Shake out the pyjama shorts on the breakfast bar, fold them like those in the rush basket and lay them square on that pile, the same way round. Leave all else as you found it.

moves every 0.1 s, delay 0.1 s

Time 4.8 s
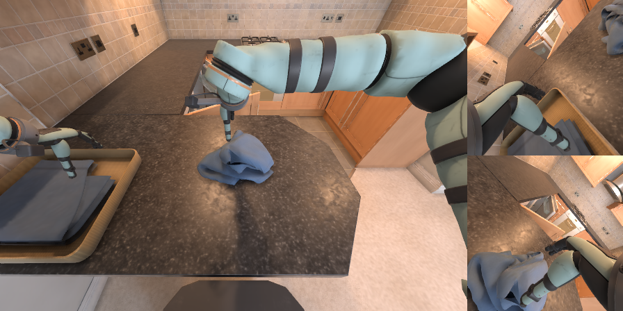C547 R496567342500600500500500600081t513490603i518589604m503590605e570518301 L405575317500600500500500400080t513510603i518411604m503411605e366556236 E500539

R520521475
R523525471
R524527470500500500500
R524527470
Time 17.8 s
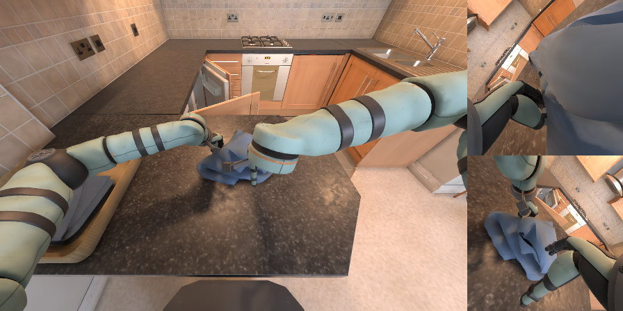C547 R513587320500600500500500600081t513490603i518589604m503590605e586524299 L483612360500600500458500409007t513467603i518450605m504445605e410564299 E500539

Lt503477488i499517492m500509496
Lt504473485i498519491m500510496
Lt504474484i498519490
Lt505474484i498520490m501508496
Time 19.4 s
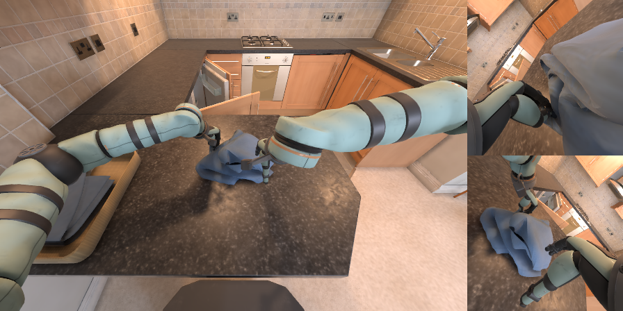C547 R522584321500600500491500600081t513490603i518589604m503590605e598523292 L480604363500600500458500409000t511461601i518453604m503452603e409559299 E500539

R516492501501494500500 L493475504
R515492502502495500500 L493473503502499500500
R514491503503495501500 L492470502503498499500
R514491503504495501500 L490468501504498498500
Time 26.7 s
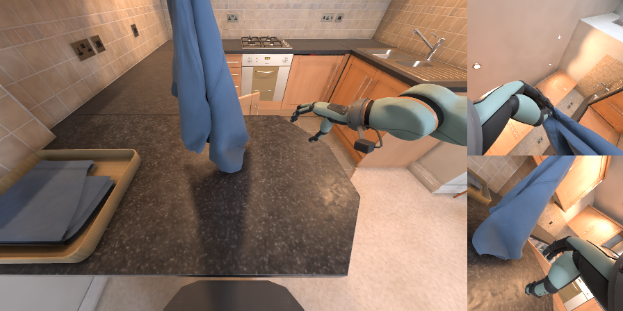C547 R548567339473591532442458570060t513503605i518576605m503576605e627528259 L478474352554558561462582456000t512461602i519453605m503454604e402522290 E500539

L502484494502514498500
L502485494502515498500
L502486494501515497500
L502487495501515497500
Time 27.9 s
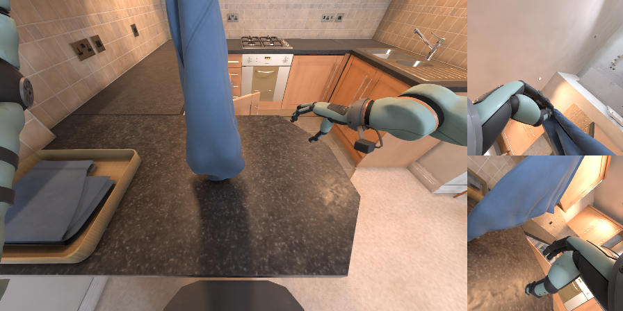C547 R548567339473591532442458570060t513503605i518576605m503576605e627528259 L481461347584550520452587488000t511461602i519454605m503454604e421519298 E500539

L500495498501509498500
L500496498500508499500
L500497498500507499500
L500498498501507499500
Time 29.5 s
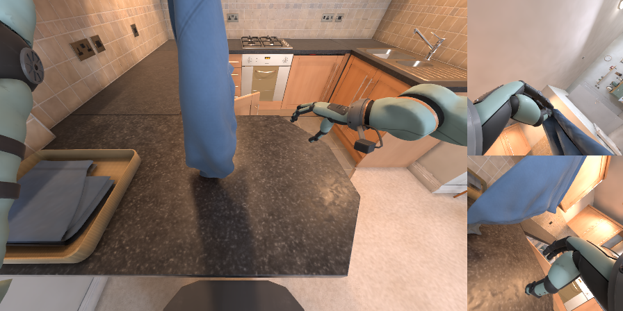C547 R548567339473591532442458570060t513503605i518576605m503576605e627528259 L482460347588547503453588498000t511461601i519454605m503454604e430512297 E500539

hold
hold
hold
hold
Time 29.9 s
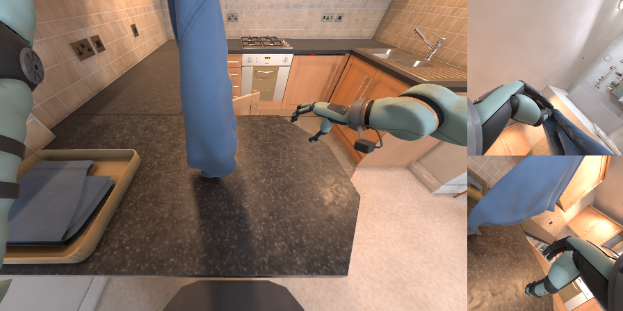C547 R548567339473591532442458569060t513503605i518576605m503576605e627528259 L482460347588547503453588498000t511461601i519454605m503454604e430512297 E500539

hold
hold
hold
hold
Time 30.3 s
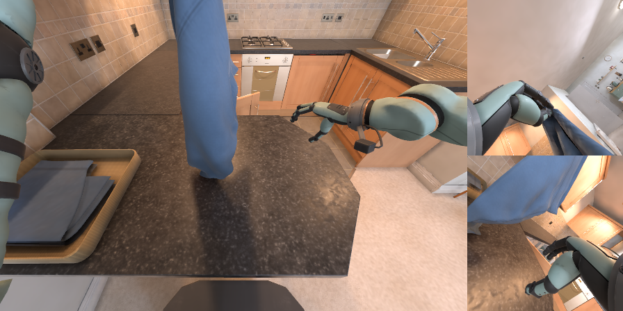C547 R548567339473591532442458570060t513503605i518576605m503576605e627528259 L482460347588547503453588498000t511461601i519454605m503454604e430512297 E500539

hold
hold
hold
hold
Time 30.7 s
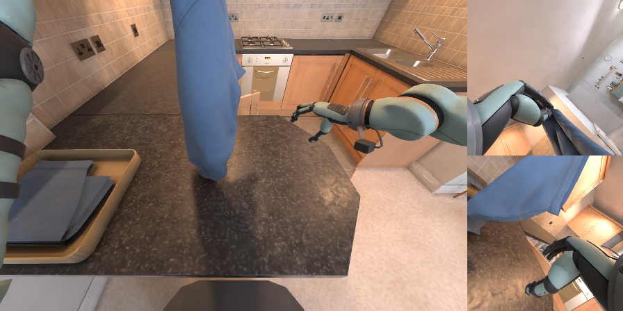C547 R548567339473591532442458570060t513503605i518576605m503576605e627528259 L482460347588547503453588498000t511461601i519454605m503454604e430512297 E500539

hold
hold
hold
hold
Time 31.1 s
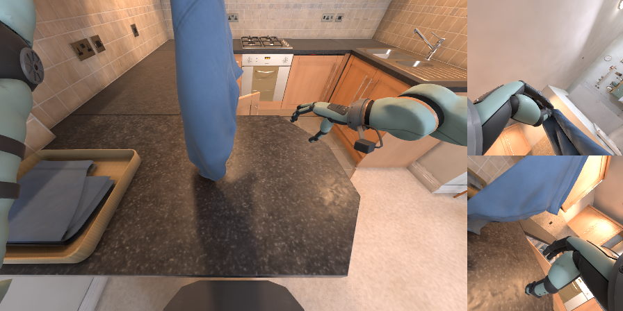C547 R548567339473591532442458570060t513503605i518576605m503576605e627528259 L482460347588547503453588498000t511461601i519454605m503454604e430512297 E500539

hold
hold
hold
hold
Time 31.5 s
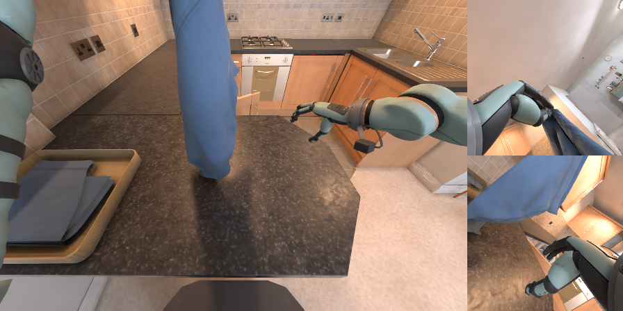C547 R548567339473591532442458570060t513503605i518576605m503576605e627528259 L482460347588547503453588498000t511461601i519454605m503454604e430512297 E500539

hold
hold
hold
hold
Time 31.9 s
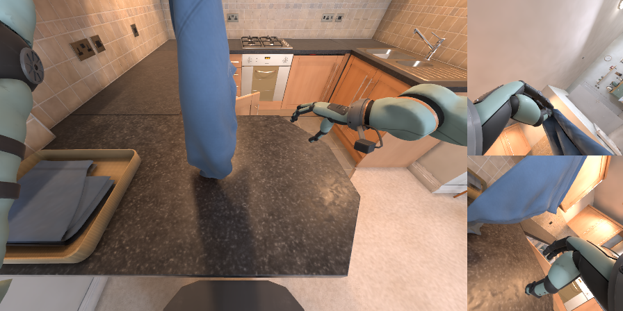C547 R548567339473591532442458570060t513503605i518576605m503576605e627528259 L482460347588547503453588498000t511461601i519454605m503454604e430512297 E500539

hold
hold
hold
hold
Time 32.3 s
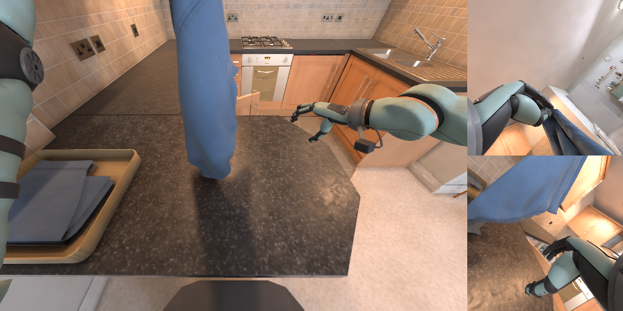C547 R548567339473591532442458570060t513503605i518576605m503576605e627528259 L482460347588547503453588498000t511461601i519454605m503454604e430512297 E500539

hold
hold
hold
hold
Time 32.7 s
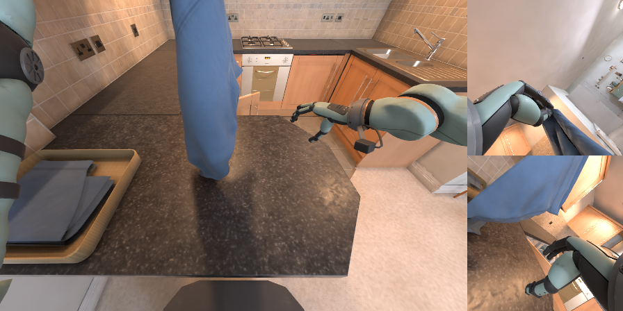C547 R548567339473591532442458570060t513503605i518576605m503576605e627528259 L482460347588547503453588498000t511461601i519454605m503454604e430512297 E500539

hold
hold
hold
hold
hold
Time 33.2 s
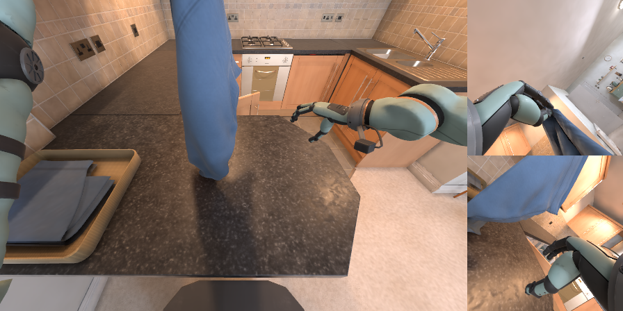C547 R548567339473591532442458570060t513503605i518576605m503576605e627528259 L482460347588547503453588498000t511461601i519454605m503454604e430512297 E500539

hold
hold
hold
hold
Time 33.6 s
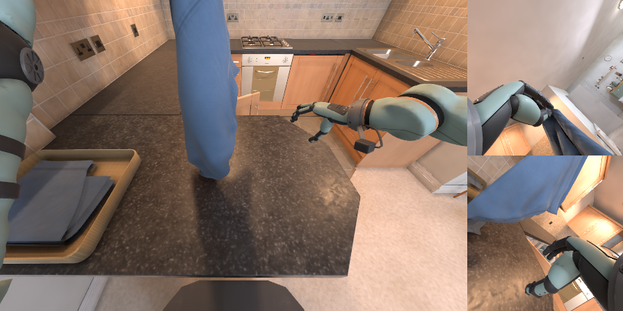C547 R548567339473591532442458570060t513503605i518576605m503576605e627528259 L482460347588547503453588498000t511461601i519454605m503454604e430512297 E500539

hold
hold
hold
hold
R499493504498502502500t500501500i500498500m500499500
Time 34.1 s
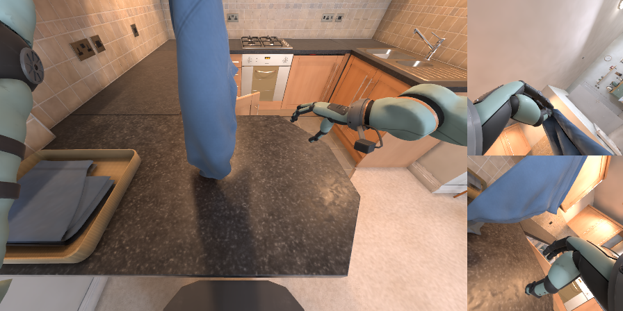C547 R548567339473591532442458570060t513503605i518576605m503576605e627528259 L482460347588547503453588498000t511461601i519454605m503454604e430512297 E500539

R499488509496504503500t500503500i500497500
R498487511495504503500t500513500i500491501m500496500
R497487511494505504500t500503500i500497500m500499500
R497485512494506504500t500512500i500492500m500495500
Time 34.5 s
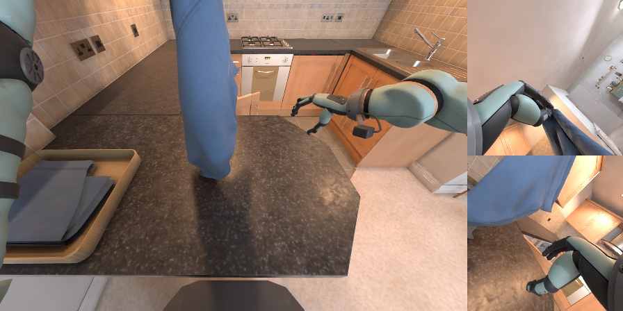C547 R547562344470592527448461576049t513510605i518570606m504573605e625527262 L482460347588547503453588498000t511461601i519454605m503454604e430512297 E500539

R496484512494506504500t500495500i500503500m500499500
R495484513493506505500m500501500
R493483515492507505500i500505500m500502500
R492482516491508505500m500501500
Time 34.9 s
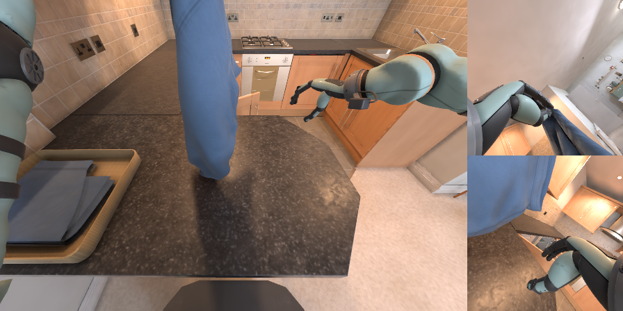C547 R545555350466592519459467585053t513507605i518572606m504573605e621526269 L482460347588547503453588498000t511461601i519454605m503454604e430512297 E500539

R491481516491508506500
R490481517491509506500
R489481517491509506500
R487481516491509507500
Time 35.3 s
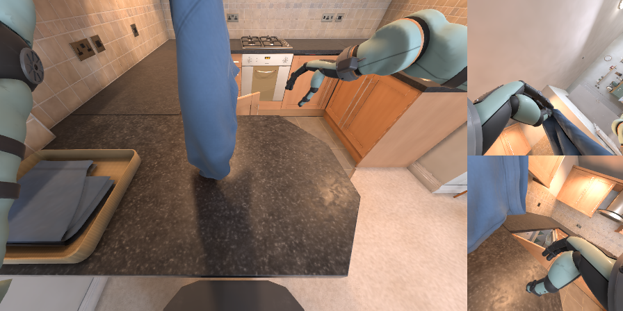C547 R541548358459591510473478594055t513506605i518573605m504573605e614523277 L482460346588547503453588498000t511461601i519454605m503454604e430512297 E500539

R486482515491508508500
R486483514492505510500
R484484514493503512500
R482486513494502513500
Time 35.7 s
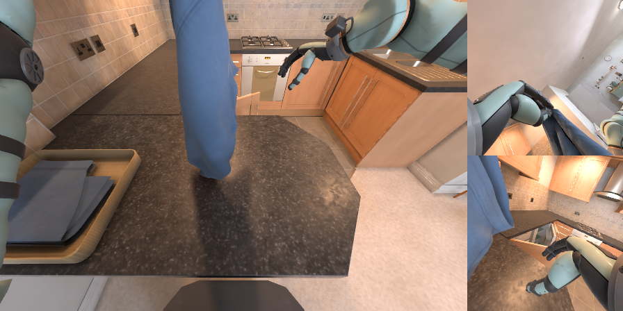C547 R535541364449586502483487598055t513505605i518573605m504573605e609522283 L482460346588547503453588498000t511461601i519454605m503454604e430512297 E500539

R480487512495501513500
R479488511496501512500e483503515
R478489509496501512500
R478489508496501511500
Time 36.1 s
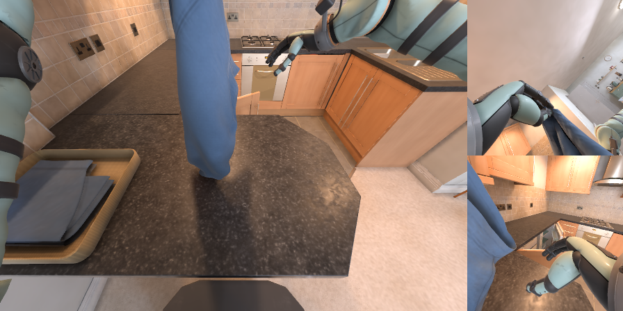C547 R524535370432573496486493599055t513505605i518573605m504573605e600523290 L482459346588547503453588498000t511461601i519454605m503454604e431511297 E500539

R479490507496501509500
R481492506496501508500
R482493505497501509500
R482494504497501508500
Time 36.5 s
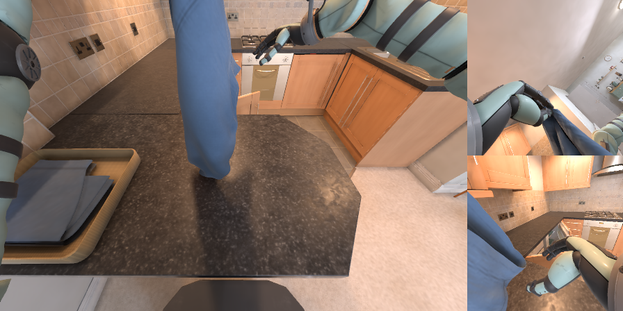C547 R516531373423563492488498599055t513505605i518573605m504573605e594525295 L482459346588547503453588498000t511461601i519454605m503454604e431511297 E500539

R484494503497501507500
R490495501 L500499497
hold
hold
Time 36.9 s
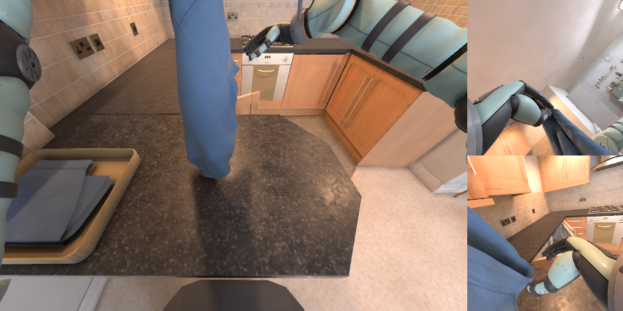C547 R511530374419558491489500599055t513505605i518573605m504573605e591526297 L482459346588547503453588498000t511461601i519454605m503454604e431512297 E500539

hold
hold
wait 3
R497500497t500495500i500505500m500505500
R494502497t500492500i500509500m500508500
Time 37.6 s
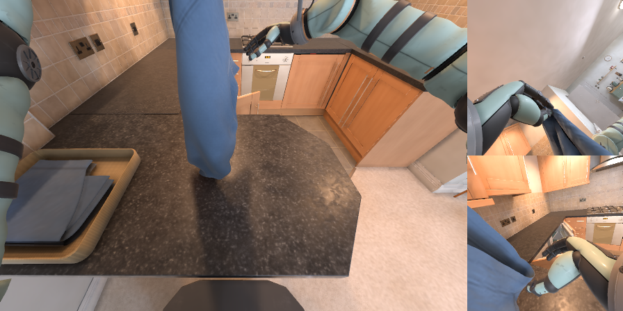C547 R510530374419558491489500599056t513505605i518574605m504574605e591526297 L482459346588547503453588498000t511461601i519454605m503454604e431512297 E500539

R492504496t500492500m500508500
R490505496
R488506496
R486507495
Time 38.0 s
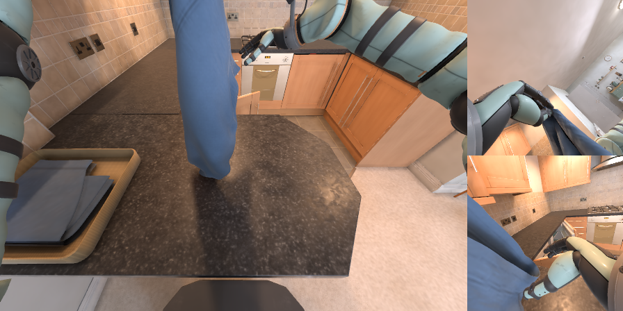C547 R507533374419558491489500599072t513497605i518582605m503581605e590526297 L482459346588547503453588498000t511461601i519454605m503454604e431512297 E500539

R486507495
R487506495
R488505495
R489505496
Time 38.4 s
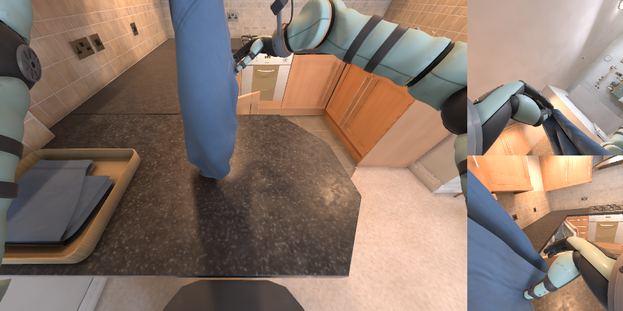C547 R500537372419558491489500599072t513497605i518582605m503582605e588527298 L482459346588547503453588498000t511461601i519454605m503454604e431512297 E500539

R491504496
R493503496
R496501497
hold
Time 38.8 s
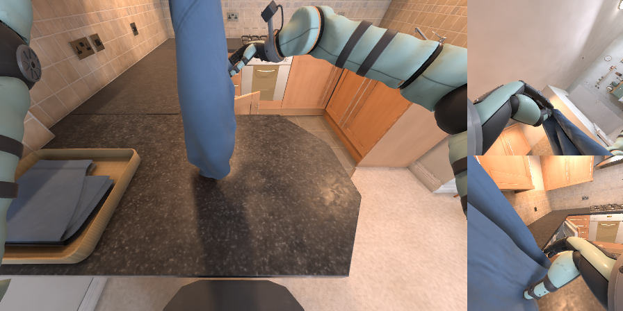C547 R497539371419558491489500599072t513497605i518582605m503582605e587527299 L482459346588547503453588498000t511461601i519454605m503454604e431512297 E500539

hold
hold
hold
hold
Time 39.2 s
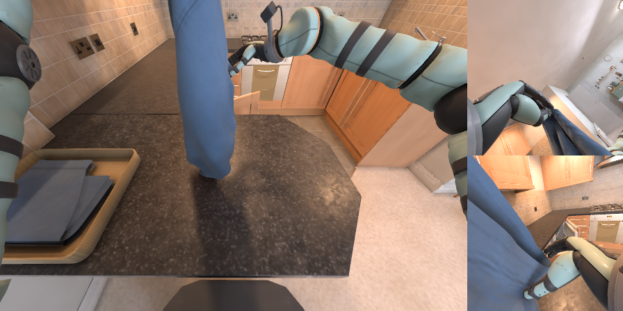C547 R497539371419558491489500599072t513497605i518582605m503582605e587527299 L482459346588547503453588498000t511461601i519454605m503454604e431512297 E500539

hold
hold
hold
hold
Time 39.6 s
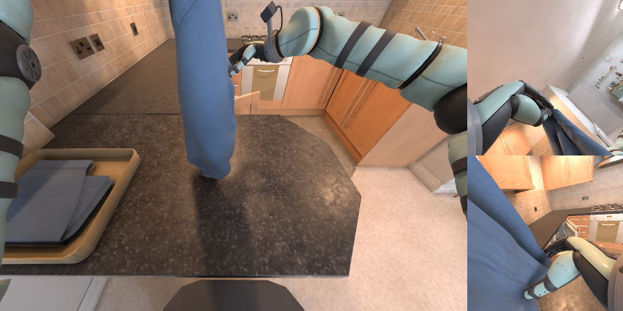C547 R497539371419558491489500599072t513497605i518582605m503582605e587527299 L482459346588547503453588498000t511461601i519454605m503454604e431512297 E500539

hold
hold
hold
hold
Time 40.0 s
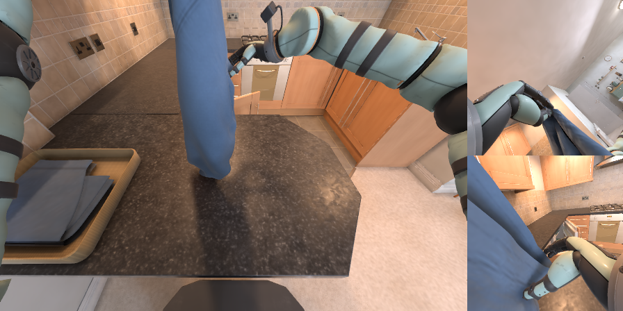C547 R497539371419558491489500599072t513497605i518582605m503582605e587527299 L482459346588547503453588498000t511461601i519454605m503454604e431512297 E500539

hold
hold
R499499499t500503500i500497500m500496500
R498499499t500507500i500493500m500492500
R498499499t500511500i500489500m500488500
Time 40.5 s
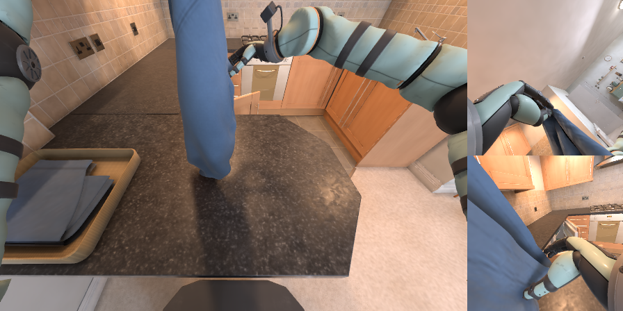C547 R497539372419558491489500599069t513498605i518580606m503580605e586527299 L482459346588547503453588498000t511461601i519454605m503454604e431512297 E500539

R498500498t500510500i500489500m500488500
R498500498t500510500i500489500m500489500
R498500499t500510500i500489500m500494500
Rt500509500i500489500m500495500
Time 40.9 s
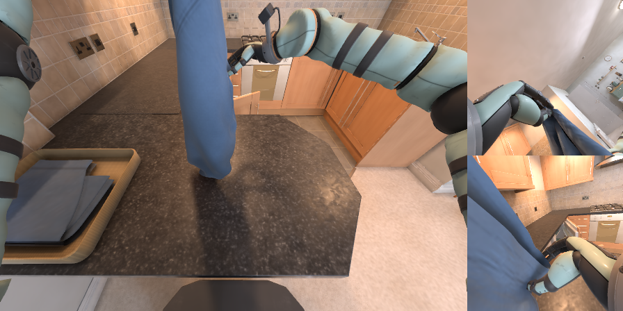C547 R496539372419558491489500599044t513510605i518567606m504566605e585528300 L482459346588547503453588498000t511461601i519454605m503454604e431512297 E500539

R499499499t500509500i500494500m500495500
R499499498t500510500i500494500m500492500
Rt500511500i500494500m500489500
Rt500506500i500494500m500495500
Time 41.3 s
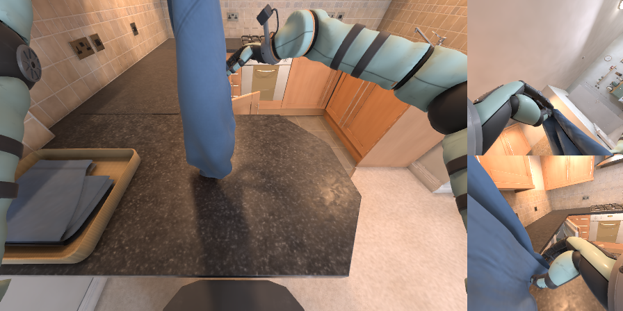C547 R496540372419558491489500599025t513521605i518558606m504559606e585528300 L482459346588547503453588498000t511461601i519454605m503454604e431512297 E500539

Rt500505500i500495500m500494500
Rt501514495i500490497m500495498
Rt503525489i499483493m500491496
Rt504530485i499480491m500489495
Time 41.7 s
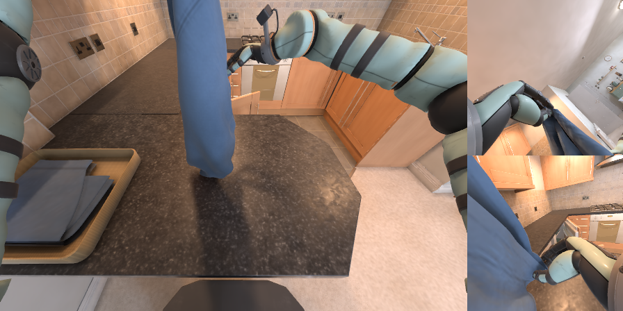C547 R496540372419558491489500599011t513528605i518551605m504553605e585528300 L482459346588547503453588498000t511461601i519454605m503454604e431512297 E500539

Rt504527485i499482491m500490496
Rt504526484i500481490
Rt505526484i500480490
Rt504526484i500479490m501493497
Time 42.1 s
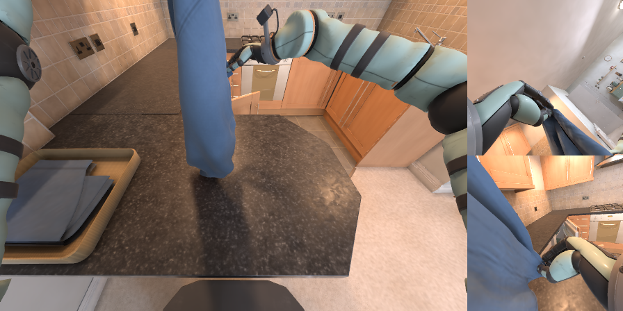C547 R496540372419558491489500599000t514538602i517547604m503545603e585528300 L482459346588547503453588498000t511461601i519454605m503454604e431512297 E500539

Rt504527483i499479489
Ri499478489m501492496
Rt504528483
hold
Ri499478488m501492496
R502497498i499477488m501491496 L499498497500499500500
R505494498502501499500t504529482 L496497497500497500500
R507492497503502497500 L494496497500496501500e498505501
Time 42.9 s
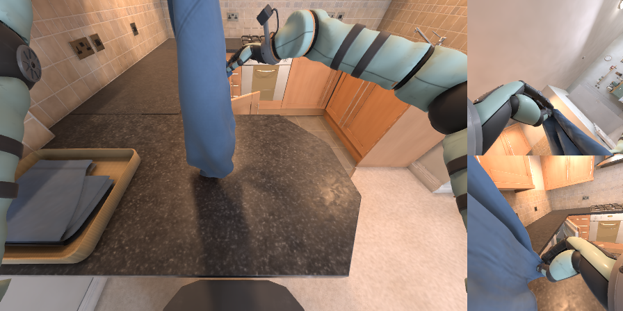C547 R496539372419558491489500599000t514538602i517546605m505545603e585528300 L482459346588547504453588497000t511461601i519454605m503454604e430512297 E500539

R507492496503502497500 L493496496499495501500e498504502
R508491496503502497500i499477487m499491495 L493496496499494500500e494505502
R509492497503502496500t504530481 L493497498499494500500
R509488497503502496500 L493494498499494501500
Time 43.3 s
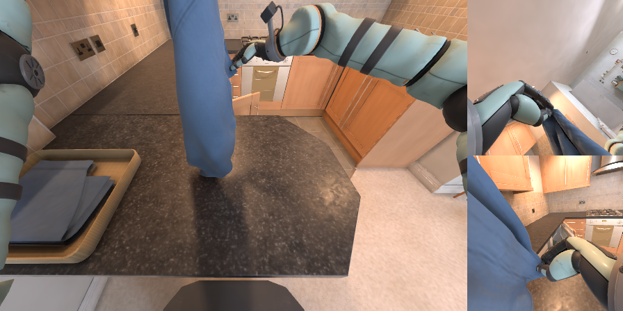C547 R500536372422562497492495600000t514537602i517546605m505545604e588523297 L479458346587548511452588492000t511461601i519454605m503454604e427515298 E500539

R510489496503502496500 L492496498499493501500
R510487495504502495500m500490495 L491495497499492501500
R511486495505502495500 L490496497499491502500
R513484495505503495500 L489496498499491502500
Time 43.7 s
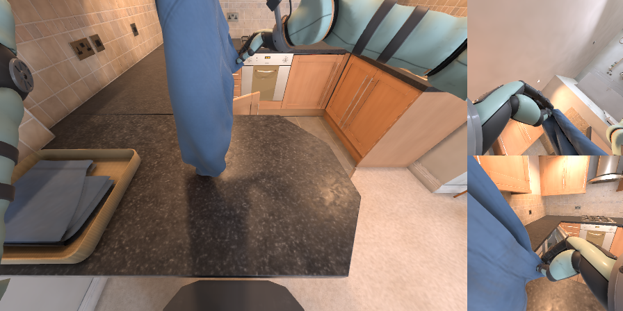C547 R504532371426567503495490599000t514538602i517546605m504545604e591519294 L475457346584550520452586485000t511461601i519454605m503454604e422516297 E500539

R513484495505503494500i499476487 L490496499499490501500
R514483495505503493500 L490497499499489501500
R514481494506504493500 L489498499498488502500
R514480493506504493500 L488498499498488502500
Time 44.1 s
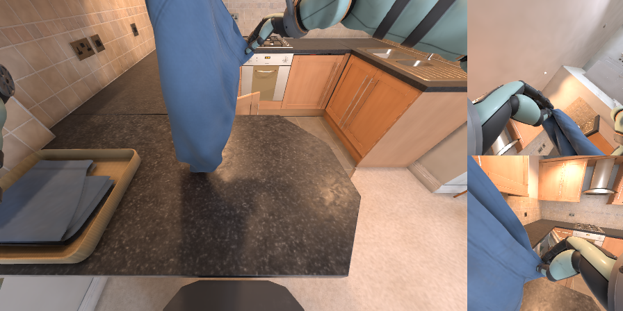C547 R510527370432573511498484599000t514537603i517546605m504545604e593515291 L471457347580552530453585477000t511461601i519454605m503454604e417516295 E500539

R515479493506504493500 L488499499498487502500
R515479493507504492500 L489500499498487502500
R514478492508504492500 L490502500498486502500
R514477492507505492500 L490503501498485502500
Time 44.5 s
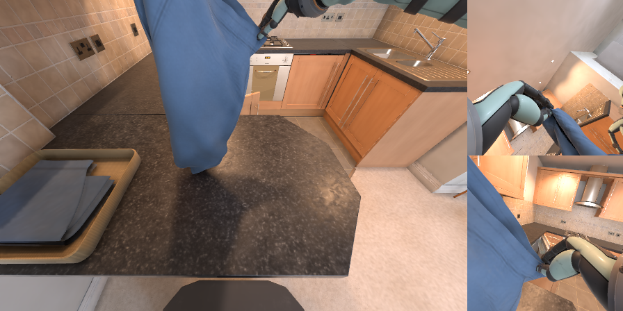C547 R517517368443578524502472596000t514537603i517546605m504544604e596507285 L465457348569556545457582463000t511461601i519454605m503454604e409517292 E500539

R514477492507505491500 L490504501498486503500
R514477492508504491500 L491505501498486503500
R513477491508504492500e500486488 L492506500498485502500
R512478491507505492500 L492507501498485502500
